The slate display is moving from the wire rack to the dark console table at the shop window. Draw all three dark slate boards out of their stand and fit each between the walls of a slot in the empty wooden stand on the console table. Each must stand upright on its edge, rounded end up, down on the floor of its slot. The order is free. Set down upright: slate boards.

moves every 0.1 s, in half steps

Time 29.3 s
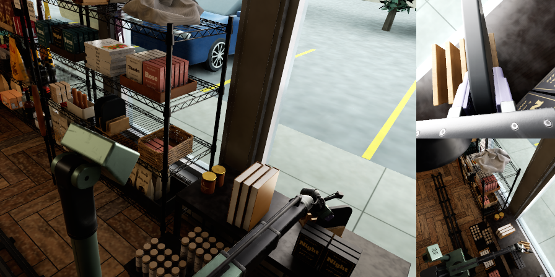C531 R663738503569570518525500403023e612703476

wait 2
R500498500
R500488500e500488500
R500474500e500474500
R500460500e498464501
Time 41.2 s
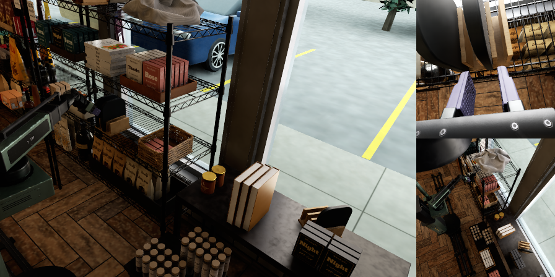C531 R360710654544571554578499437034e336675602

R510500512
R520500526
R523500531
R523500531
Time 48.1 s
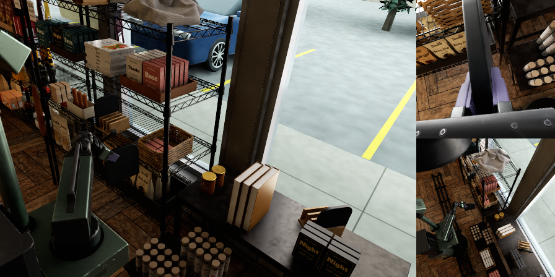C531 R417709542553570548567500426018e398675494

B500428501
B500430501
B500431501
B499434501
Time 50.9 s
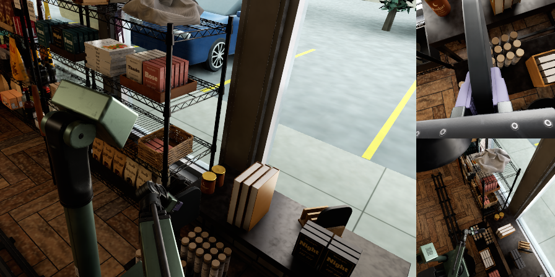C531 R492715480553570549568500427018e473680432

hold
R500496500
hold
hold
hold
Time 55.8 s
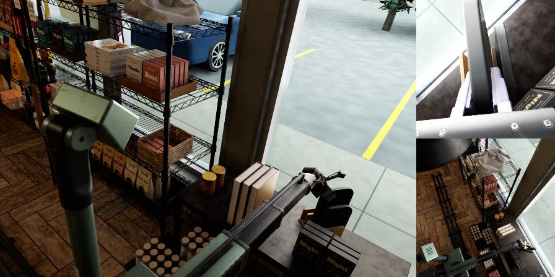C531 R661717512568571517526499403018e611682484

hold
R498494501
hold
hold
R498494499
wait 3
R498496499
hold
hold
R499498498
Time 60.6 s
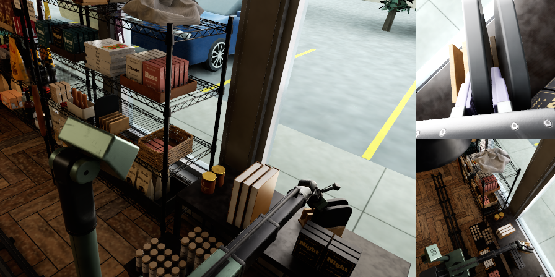C531 R661734512568571518526499403018e611699484

R498502499
R499502498
R498502499
R498502499
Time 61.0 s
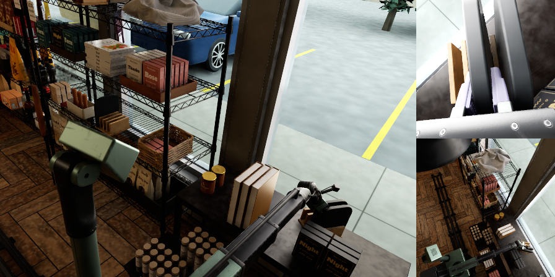C531 R661736512568571518526499403018e611701484

R498500501
R498494499
hold
hold
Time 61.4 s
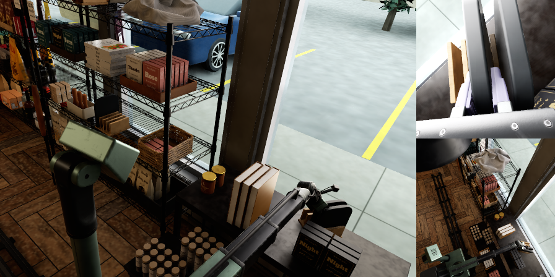C531 R661736512568571518526499403018e611701484

hold
R500496500
R500500500500500500510
R500500500500500500505
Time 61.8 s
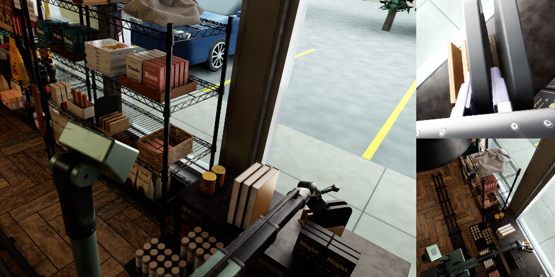C531 R661736512568572518526499403018e611701484

hold
hold
hold
hold
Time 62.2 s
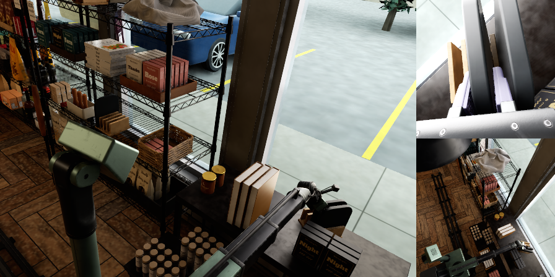C531 R661736512568571517526499403023e611701484

hold
hold
hold
hold
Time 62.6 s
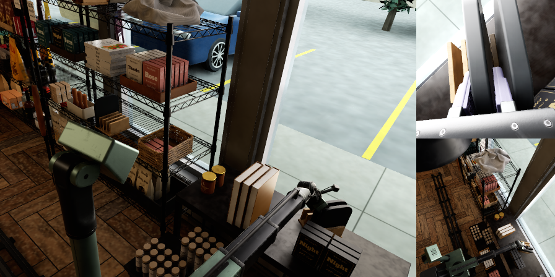C531 R661736512568571517526499403023e611701484

hold
hold
hold
R500498500
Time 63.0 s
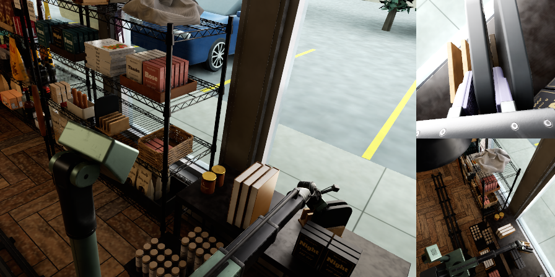C531 R661736512568571517526499403023e611701484

R500490500e498490499
R500474500e499476498
R499458498e498462499
R500448500e495456497
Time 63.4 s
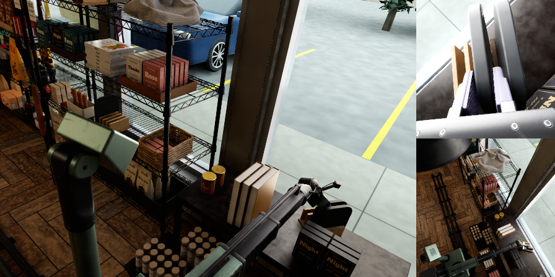C531 R661729512568571518526499403023e611696484

R500442500e493456498
R500444500e495458497
R500448500e498458499
R500450500e500458500
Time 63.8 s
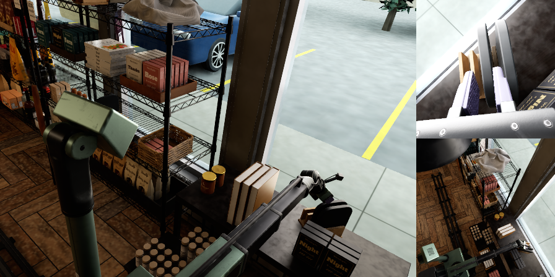C531 R661719512569570518526499403023e610686484

R500450500e500458500
R500452500e500458500
R500462500e504458501
R502478499e504474501
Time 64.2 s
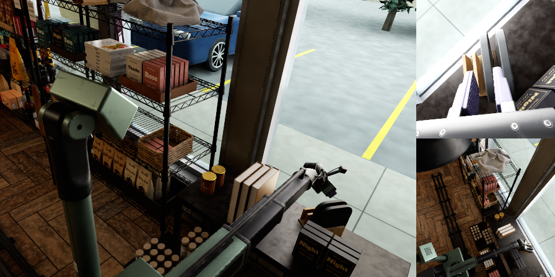C531 R661710512568571517526499403023e611676484

hold
R500502500
hold
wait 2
R496500499
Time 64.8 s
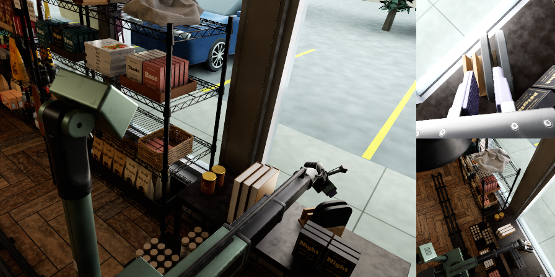C531 R661710512568571518526499403023e611675484

R477500492500498500500
R453500482500496500500
R432498471502494499500
R417500465502492499500
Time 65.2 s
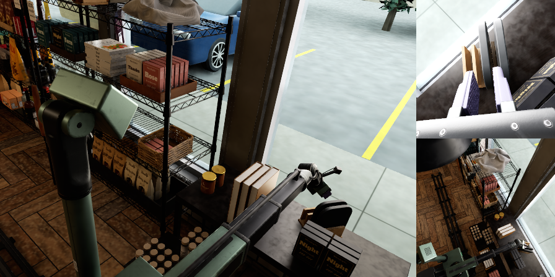C531 R651710508568571520528500404023e602675479

R408500462500490500500
R404500461500490500500
R404502461500492500500
R404502461500492500500
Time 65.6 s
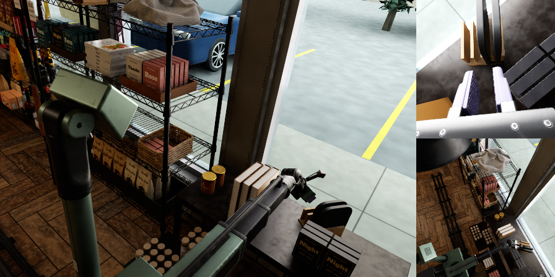C531 R630710499566571525535500406023e583675467

R402500461500490500500
R400500464498490501500
R401500468499492502500
R400500470501492502500
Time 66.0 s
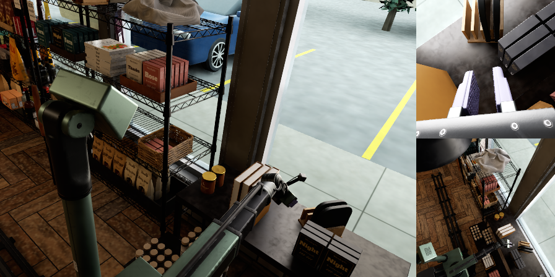C531 R608710491564571529542500409023e563675456

R397502473500492500500
R395502475500492500500
R396502479501492502500
R396500484499492502500
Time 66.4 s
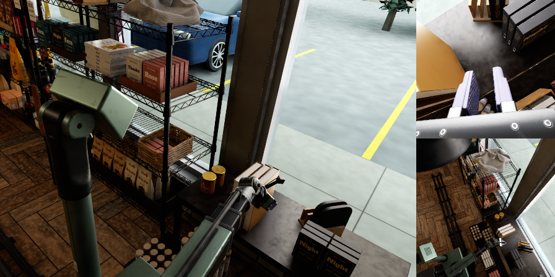C531 R585710485563570534547500412023e543675446

R395500488498494501500
R395500488500494500500
R395502490500492500500
R395502494500492500500
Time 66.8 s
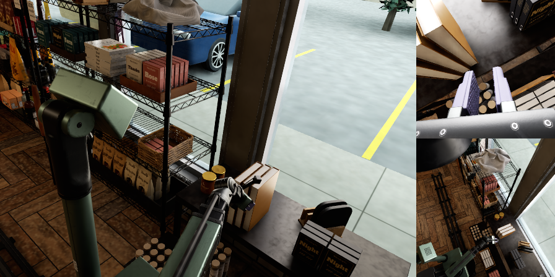C531 R561710482561571536552500414023e524675440

R393502497501492502500
R391502497501492502500
R392500499500492500500
R394502501498492501500
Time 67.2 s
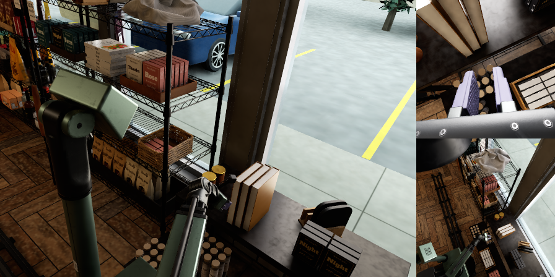C531 R537710481559570540557500418023e505675436

R394502501499492502500
R392502501501492502500
R392500501501490502500
R392500499501490502500
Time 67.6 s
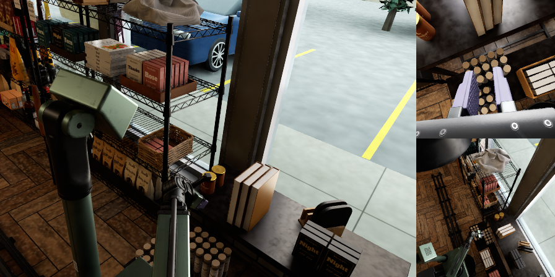C531 R513710480556570544562500421023e488675434

R402500499498490501500
R414502497498490501500
R435502498501492502500
R454502498501494502500
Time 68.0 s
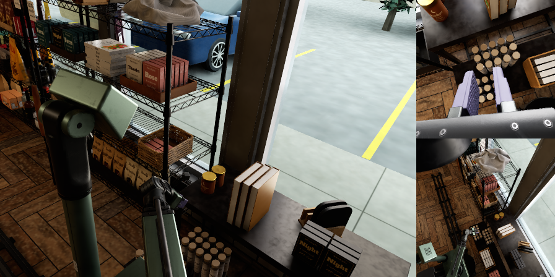C531 R495710479553570548567500426023e475675432

R475502501
hold
hold
hold
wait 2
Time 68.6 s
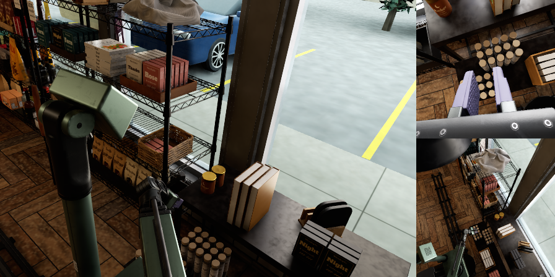C531 R492710479552571548568500427023e473675432

B500501500
B500504500
B500510500
B500515500
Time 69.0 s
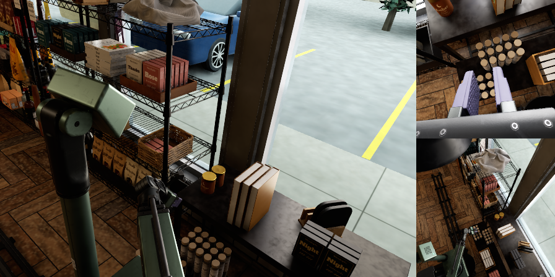C531 R490710481552571548568500427023e472675433

B500520500
B501525500
B501529499
B500534499
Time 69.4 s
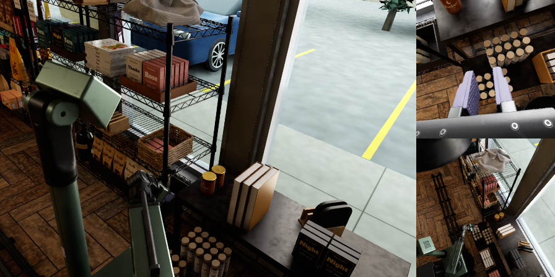C531 R481710488552571548568500427023e464675440

B500538500
B501542500
B501546499
B500550499
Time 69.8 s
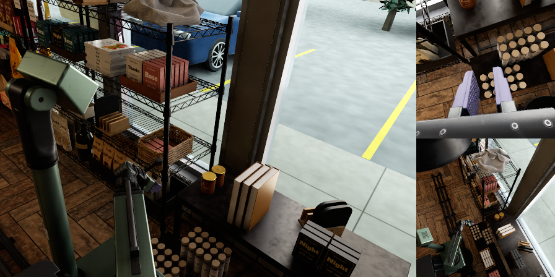C531 R466710501552571548568500426023e450675451

B500554499
B501557500
B501560500
B500562499
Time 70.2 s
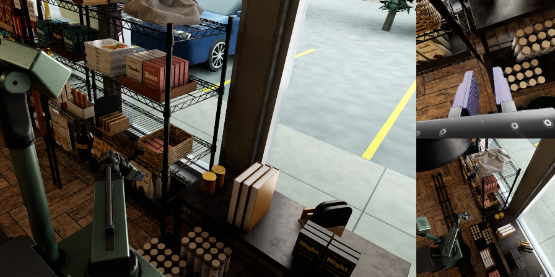C531 R449710515552571548568500426023e430675467

B501565499
B501567499
B500569499
B500571499
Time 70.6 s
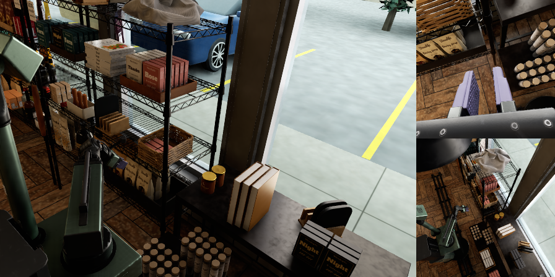C531 R423710536552571548567500426023e407675486

B501572499
B501572499
B500572499
B500573499
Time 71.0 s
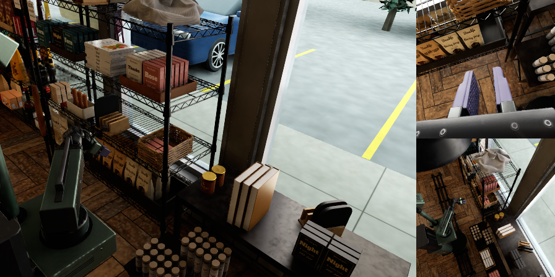C531 R398710556552571547567500426023e383675507

B500573500
B500572500
B500571499
B500570499
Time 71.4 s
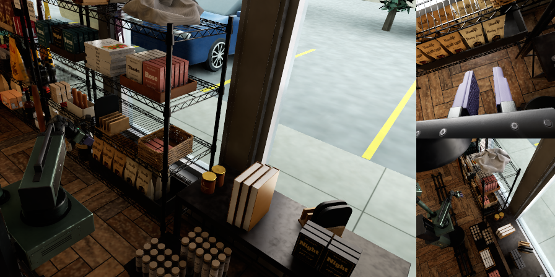C531 R374710577553571547567500426023e358675527

B500568499
B500567499
B500565499
B500561499
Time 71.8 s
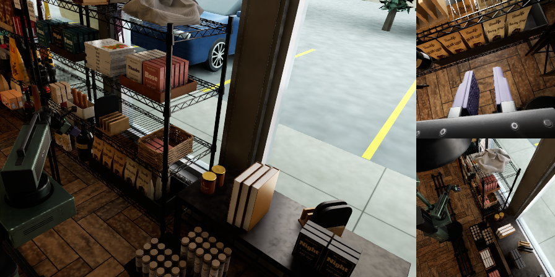C531 R351710596553571547567500426023e335675546

B500558499
B500555500
B500552500
B500549499
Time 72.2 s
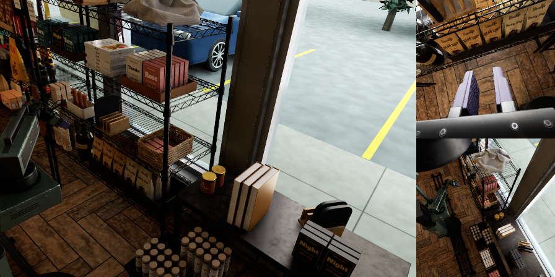C531 R333710611553571547567500425023e316675562

B500545499
B500541500
B500536500
B500532499
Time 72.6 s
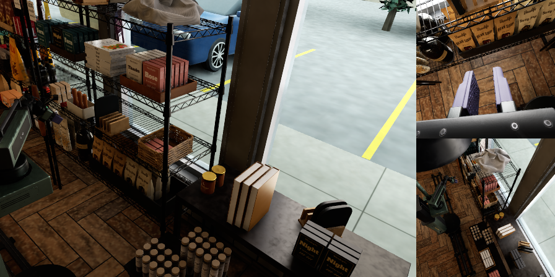C531 R320710621553571547567500425023e301675574

B500527499
B500523500
B500518500
B500513500
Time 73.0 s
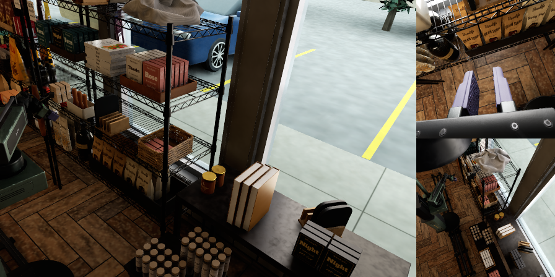C531 R312710628553571547566500425023e293675580

B500508500
hold
hold
hold
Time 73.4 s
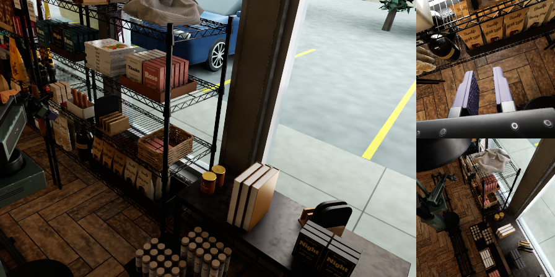C531 R311710629553571547566500425023e292675582

R507500509500500500511
R518500518500498500500
R540500539500494500500
R559500560500492500500
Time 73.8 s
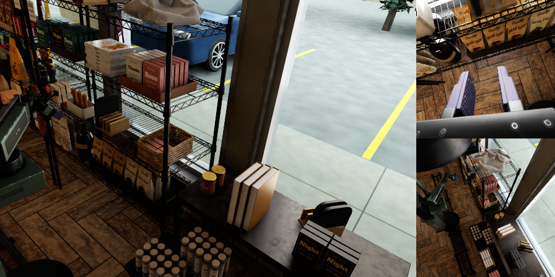C531 R318710635551571548569500427034e296675585

R570500572500490500500
R573500573500490500500
R574498573502490499500
R574498573502490499500
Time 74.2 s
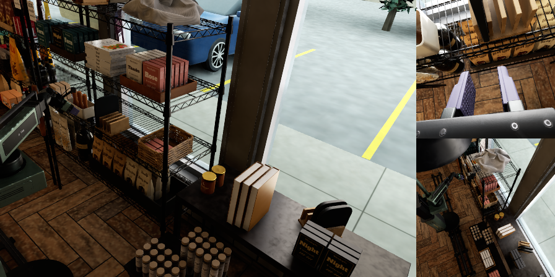C531 R334710651547571552574500433034e309675599

R568498566502492499500
R558498558500494500500
R544498546499494498500
R532500533
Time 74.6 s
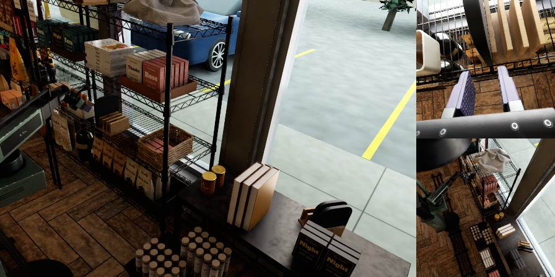C531 R345710663545571554577500436034e321675611

R516500514502498499500
hold
hold
hold
hold
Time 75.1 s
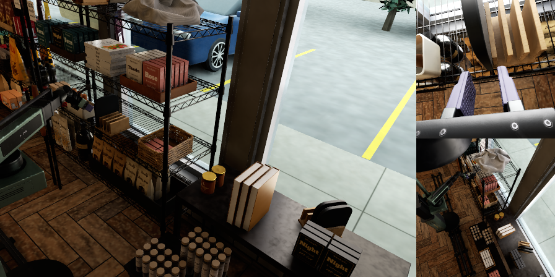C531 R347710664545571555577500437034e323675612

hold
R499500502
hold
R498500501
hold
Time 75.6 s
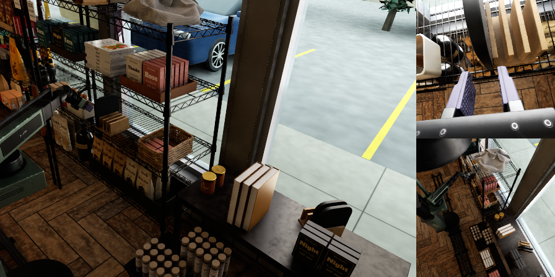C531 R346710664545571555577500437034e322675613

hold
hold
R512500513
R522500525
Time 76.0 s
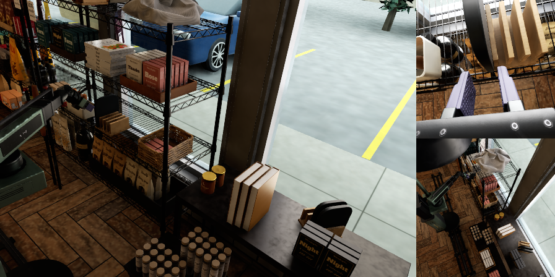C531 R348710666545571555577500437034e323675614

R525500530
R525500530
R525500530
R525500530
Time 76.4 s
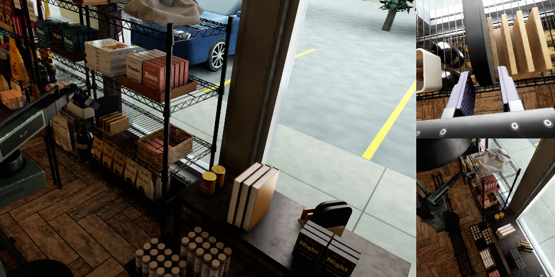C531 R354710673545571555577500437034e328675621

R525498530
R525498530
R525500528
R520500526
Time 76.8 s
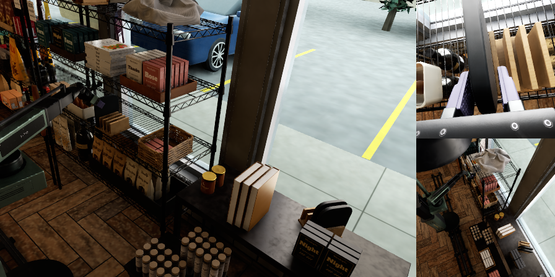C531 R359710680545571555577500437034e333675627

R511498516
R504498505
hold
R500500500500500500466
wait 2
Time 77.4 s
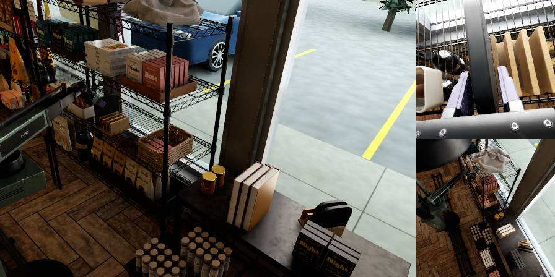C531 R360710681545570555577500437034e334675630

hold
hold
R500500500
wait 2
R497494497503500497500
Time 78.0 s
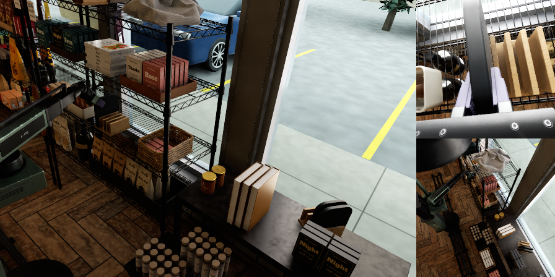C531 R360710681545570555577500437018e334675629

R496488495507500494500
R493484491509500493500
R488484487509500493500
R478488473
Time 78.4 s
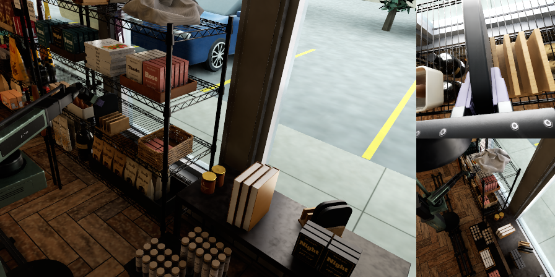C531 R359708679547566558577500437018e332676626

R465488458
R455490444503500497500
R449494437
R446496434
